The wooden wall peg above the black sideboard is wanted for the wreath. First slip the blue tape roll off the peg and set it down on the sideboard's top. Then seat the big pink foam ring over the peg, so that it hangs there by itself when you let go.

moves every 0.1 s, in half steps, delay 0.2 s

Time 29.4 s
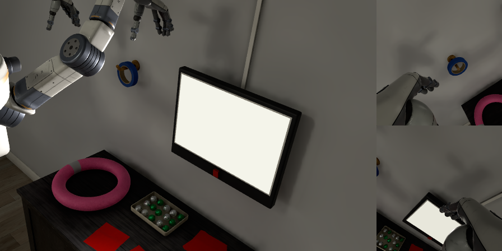C530 R476575512500600500565500576096t515488623i521606624m504606625r487607622l472604602e442576452 L393591573500600500435500424096t515512623i521394624m504394625r487393622l472396602e317577566

hold
R500502500 L500502500
R500508500e500508500 L500508500e500508500
R500516500e500516500 L500516500e500516500
R500522500e499524501 L500524500e500524500
R500530500e499530501 L500530500e500530500
R500536500e499536501 L500536500e500538500
R500542500e501542499 L500542500e500542500
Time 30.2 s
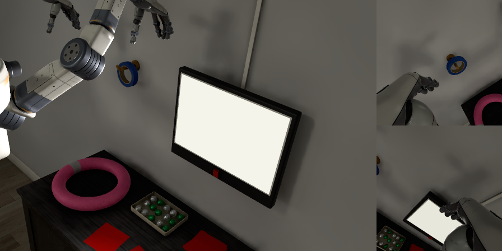C530 R476578512500600501565500576096t515488623i521606624m504606625r487607622l472604602e442579452 L393594573500600500435500424096t515512623i521394624m504394625r487393622l472396602e317580566

R500550500e504546496 L500550500e497544503
R500550500e504548493 L500550500e497544503
R500546500e503544497 L500546500e499544501
R500542500e500542500 L500540500e500542500
R500540500e499540501 L500538500e500542500
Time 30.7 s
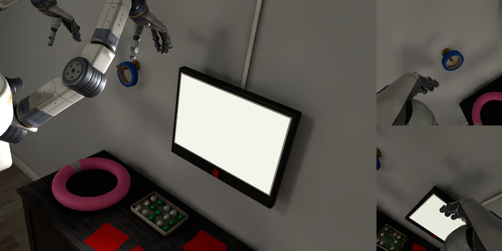C530 R476589512500600501565500576096t515488623i521606624m504606625r487607622l472604602e443591451 L392606573500600500435500424096t515512623i521394624m504394625r487393622l472396602e317591567

R500540500e500540500 L500540500e500542500
R500542500e501540499 L500542500e500540500
R500540500e500540500 L500540500e500540500
R500538500e499540501 L500538500e501540499
R500540500e500542500 L500540500e500540500
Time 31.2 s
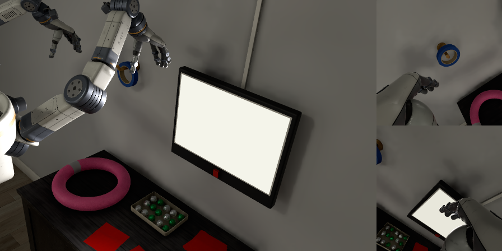C530 R476602512500600501565500576096t515488623i521606624m504606625r487607622l472604602e443602451 L393618573500600500435500424096t515512623i521394624m504394625r487393622l472396602e317603567

R500542500e500540500 L500542500e500540500
R500540500e499540501 L500538500e500540500
R500540500e500542500 L500542500e500542500
R500542500e500542500 L500542500e500542500
R500544500e501542499 L500544500e500542500
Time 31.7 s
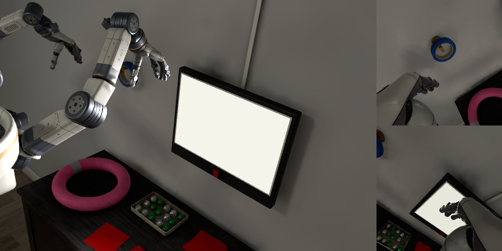C530 R476613512500600501565500576096t515488623i521606624m504606625r487607622l472604602e443613451 L393629573500600500435500424096t515512623i521394624m504394625r487393622l472396602e317614567

R500542500e500542500 L500540500e500540500
R500538500e499540501 L500538500e500540500
R500540500e500540500 L500540500e500540500
R500540500e500540500 L500540500e500540500
R500538500e499538501 L500538500e500540500
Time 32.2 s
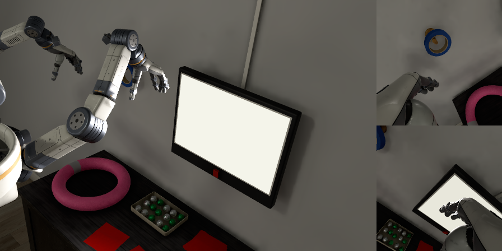C530 R476625512500600501565500576096t515488623i521606624m504606625r487607622l472604602e443625451 L393641573500600500435500424096t515512623i521394624m504394625r487393622l472396602e317625567

R500538500e499538501 L500538500e500538500
R500540500e500540500 L500542500e500540500
R500542500e500542500 L500542500e500542500
R500542500e500542500 L500542500e500542500
R500540500e500540500 L500540500e500540500
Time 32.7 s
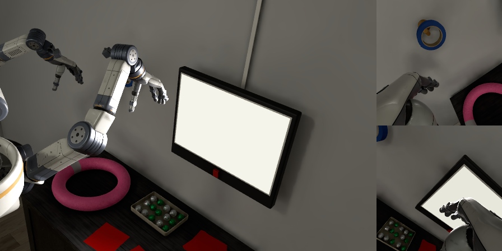C530 R476635512500600501565500576096t515488623i521606624m504606625r487607622l472604602e443636451 L393652573500600500435500424096t515512623i521394624m504394625r487393622l472396602e317636567

R500538500e500540500 L500538500e500540500
R500538500e500538500 L500538500e500538500
R500540500e500538500 L500538500e500538500
R500540500e500540500 L500540500e500540500
R500538500e499540501 L500538500e500540500
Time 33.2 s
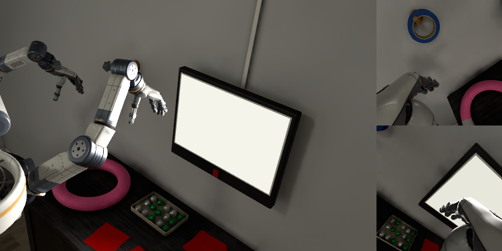C530 R476646512500600501565500576096t515488623i521606624m504606625r487607622l472604602e443647451 L393663573500600500435500424096t515512623i521394624m504394625r487393622l472396602e317647567

R500534500e496536504 L500534500e501538499
R500526500e493532507 L500528500e503534494
R500518500e496522507 L500518500e503524497
R500512500e499512501 L500512500e501512499
hold
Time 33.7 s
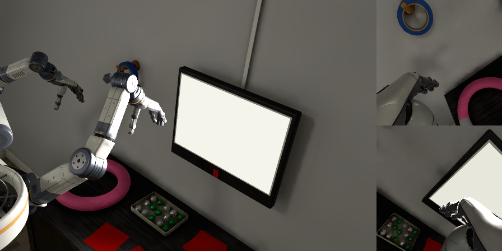C530 R476656512500600500565500576096t515488623i521606624m504606625r487607622l472604602e442657452 L393672573500600500435500424096t515512623i521394624m504394625r487393622l472396602e317658566

hold
Lt500499500i500501500m500501500r500501500l500501500
L502500504503502500500t500489501i500512501m500512500r500512500l500509505
L503500508507506501500t500488501i500514501r500512500l500508504
L506498517514512502500t500486501i500513500m500512500r500512500
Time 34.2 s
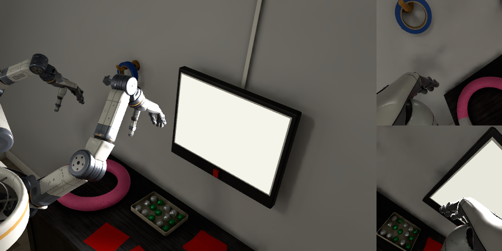C530 R476657512500600501565500576096t515488623i521606624m504606625r487607622l472604602e442658452 L393674573500600500435500424096t515512623i521395624m504394625r487393622l472396602e317659566

L511496524521516504500t500487500i500512500m500512500r500512500l501511503
L515494528526520505500t500488500i500512500m500512500r500512500l500513502
L516494529528522505500t500489500i500505500m500512500r500512500l500511501
L516492529531522505500t500496500i500505500m500505500r500505500
L519488529531522505500t500497500m500504500r500504500
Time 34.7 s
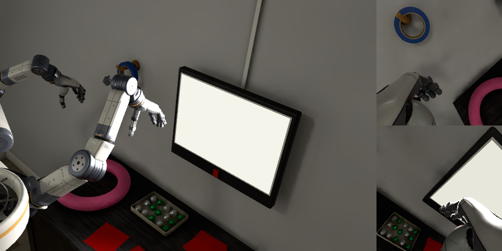C530 R476658512500600501565500576096t515488623i521606624m504606625r487607622l472604602e442658452 L395673579498599515426509433060t515491624i521417625m504415625r488414622l473415610e318660567

L522488526528524505500i500502500
L522488523528524505500t501485498i500508499m500506499
L522486523531522505500t500495500i500504500m500502500
L522486521531522505500t500502500i500499500m500499500
L525486518531524505500
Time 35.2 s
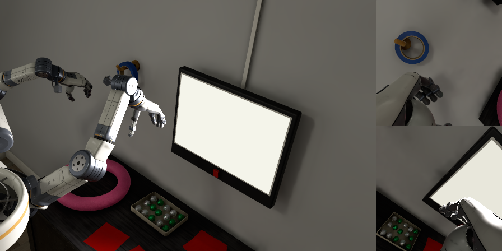C530 R476658512500600501565500576096t515488623i521606624m504606625r487607622l472604602e442658452 L400670586499592540414520453048t515485624i521422625m504422625r488421622l473420610e319661568

L526484516530524503500
L526484513528522505500
L526484510528522505500e500500500
L527484509531524505500
L527482506531524505500
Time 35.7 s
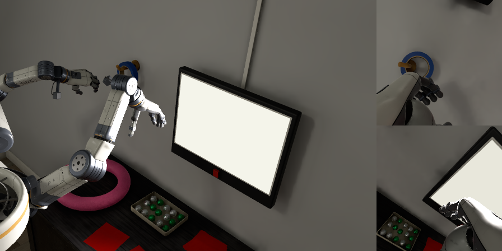C530 R476658512500600501565500576096t515488623i521606624m504606625r487607622l472604602e442658452 L407664593507575566405525482046t515483624i521423625m504422625r488422622l473420610e320662568

L528484505528524505500
L528484502530524503500
L528484499531522505500
L528484496530522506500
L528486493528524505500
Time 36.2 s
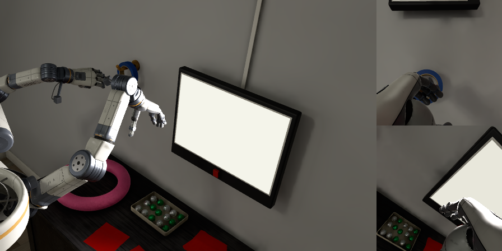C530 R476658512500600501565500576096t515488623i521606624m504606625r487607622l472604602e442658452 L416659595521554581403522511046t515483624i521423625m504422625r488422622l473420610e320663569

L527486492530524503500
L525488491530524503500
L526490486530524506500
L525490485530522506500
L526492484531522505500
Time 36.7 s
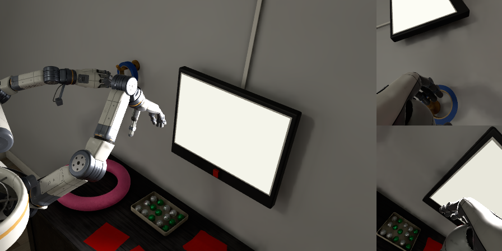C530 R476658512500600501565500576096t515488623i521606624m504606625r487607622l472604602e442658452 L424654593538531587407510536046t515483624i521423625m504422625r488422622l473420610e322665570

L525494482528524505500e501502501
L523496481528524505500
L521494481527522503500
L518498484523518505500
L512498487517512502500
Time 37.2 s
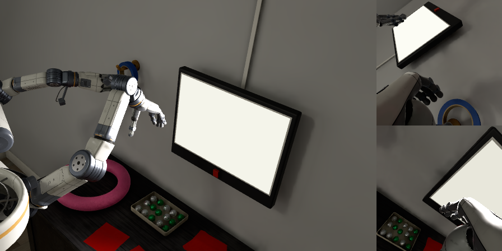C530 R476658512500600500565500576096t515488623i521606624m504606625r487607622l472604602e442658452 L431651589554512584416494555046t515483624i521423625m504422625r488422622l473420610e323666571

L508500491510508501500
L503500497504504501500
L500500500
hold
hold
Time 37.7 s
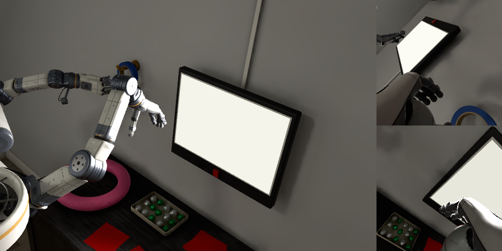C530 R476658512500600501565500576096t515488623i521606624m504606625r487607622l472604602e442658452 L435650585564500577424482563046t515483624i521423625m504422625r488422622l473420610e324667571

L506500505
L515502514
R500500500 L528504523
L539504534
L547502541
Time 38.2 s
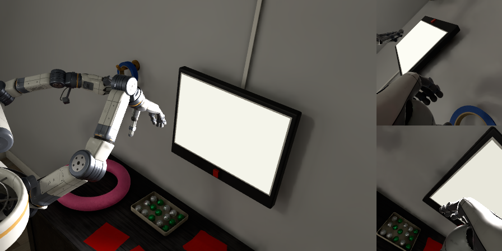C530 R476658512500600501565500576096t515488623i521606624m504606625r487607622l472604602e442658452 L437650587564500577424482563046t515483624i521423625m504422625r488422622l473420610e325667571

L550502547t500495500i500505500m500505500r500505500l500503500
L547502547
L541502544t500499500i500501500m500501500l500504500
L531500534t500490498i500505499m500502499
L522500526t500501500i500500501m500501500
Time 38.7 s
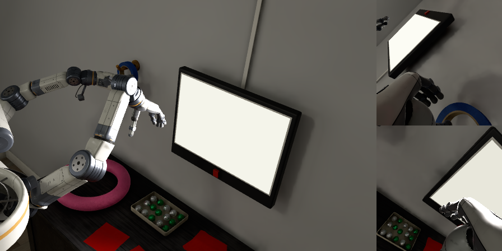C530 R476658512500600500565500576096t515488623i521606624m504606625r487607622l472604602e442658452 L450651599564501577424483563038t515480624i521427625m504426625r488426622l473423610e338670570

L515500519t500492499i500505500m500503500
L510500512t500504501i500499500m500500501
hold
hold
L499500501
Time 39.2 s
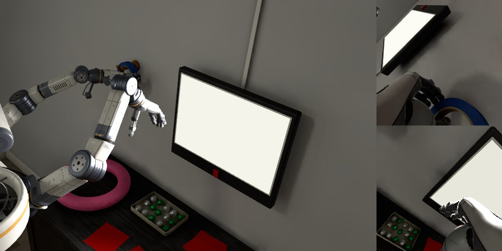C530 R476658512500600501565500576096t515488623i521606624m504606625r487607622l472604602e442658452 L455651605564500577424483563033t515476624i521429625m504428625r488427622l473425610e348673567

Lt500495500i500504500m500506499r500505500l500503500
hold
Li500504500m500505500r500505500l500503500
Lt500496500i500504500m500504500r500505500l500504500
Lt500496500i500504500m500504500r500505500l500505500
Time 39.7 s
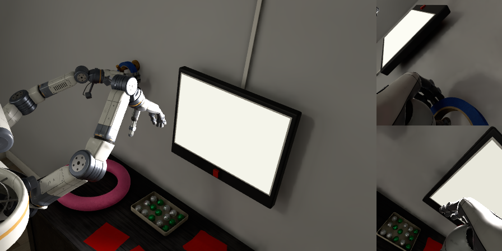C530 R476658512500600501565500576096t515488623i521606624m504606625r487607622l472604602e442658452 L454651605564500577424483563028t515475624i521431625m504432625r488431622l473428610e348673567

Lt500496500i500504500m500505500r500505500l500505500
Lt499496500i500504500m500505500r500505500l500506500
Lt499496500i500504500m500505500r500505500l500506500
Lt500496500i500504500m500505500r500505500l500506500
Lt500496500i500504500m500502500r500505500l500506499
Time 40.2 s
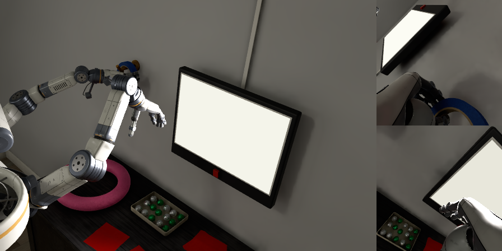C530 R476658512500600501565500576096t515488623i521606624m504606625r487607622l472604602e442658452 L454651605564500577424483563016t515469624i521437625m504439625r488439622l472436610e348673567

Lt500501500i500505500m500500499r500506500l500506499
Lt501491497i500504498m500503498r500503500
Lt503474490i499512495m500508497
Lt505462481i499518492m500511496
Lt504470487i499515494m501509496
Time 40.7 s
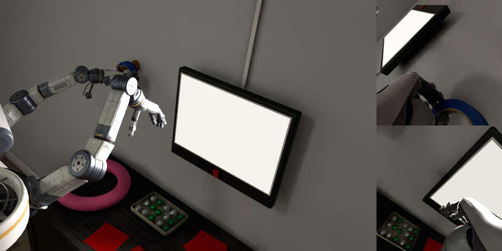C530 R476658512500600501565500576096t515488623i521606624m504606625r487607622l472604602e442658452 L454651605564500577424483563012t515468625i521441626m504441625r488446622l472444609e348673567

Li499517493m501511495r500501500
hold
hold
L497496497
L496490493
L493482490
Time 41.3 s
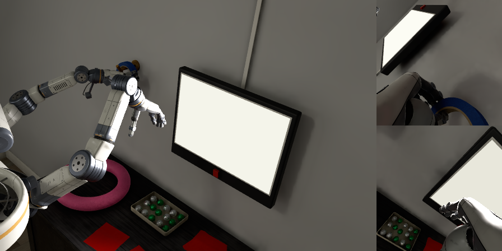C530 R476658512500600501565500576096t515488623i521606624m504606625r487607622l472604602e442658452 L454651605564500577424483563009t515464624i521440625m504441625r487446622l472444609e348673567

L487474485
L481466479t501472487m501509496e480474495
L476464472t501469484i499520491m501510495
L470466461t501465482i499523490m501511495
L462474453t502462479i499525489m501513494
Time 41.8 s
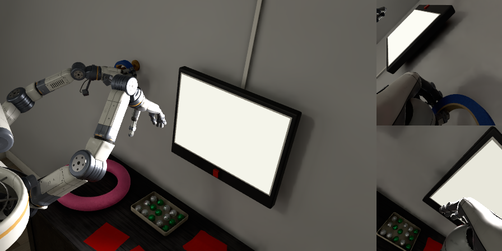C530 R476658512500600501565500576096t515488623i521606624m504606625r487607622l472604602e442658452 L452646602564500577424483563008t517464624i521439625m504442625r488446622l472444609e345669566

L453484445
L449496438499500501500t501463479
L453512442493498504500i499526488m500514493e445480500
L462528453486496506500e456484497
L472550466479494511500
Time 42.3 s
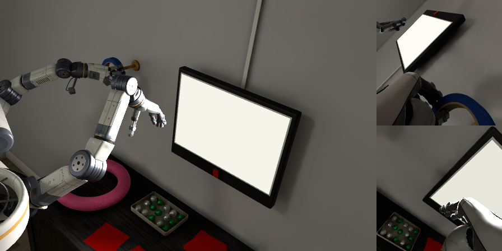C530 R476658512500600501565500576096t515488623i521606624m504606625r487607622l472604602e442658452 L440640588564500577424482563008t518463623i521439626m504442626r488446622l472444609e332663567

L482568478474494514500
L491578486468492514500t501464480
L494582489467490515500
L493584490465490517500e500508506
L493584490467490515500t500464481e500508506
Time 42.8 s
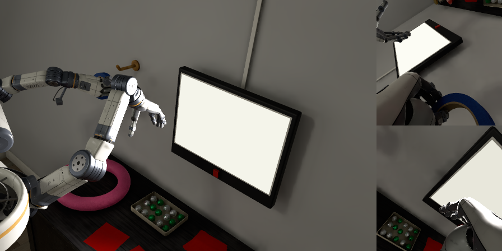C530 R476658512500600501565500576096t515488623i521606624m504606625r487607622l472604602e442658452 L433656580558522578422488561008t517463623i520438626m503442625r488446622l472444609e325662568

L493584490467490515500e503514508
L493586490467492518500e507518510
L494582492468492517500e507520510
L493584493467490515500e509522511
L493586493465490517500t499464480m502514492e507524512
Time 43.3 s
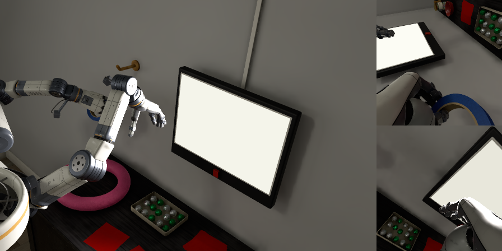C530 R476658512500600501565500576096t515488623i521606624m504606625r487607622l472604602e442658452 L431680577546554571418495557008t517463623i520439626m503442625r488446622l472444609e325666570

L493584493467492515500e509524511
L494584492467492515500
L493584493468490517500
L494584495468490517500
L494584495467490515500
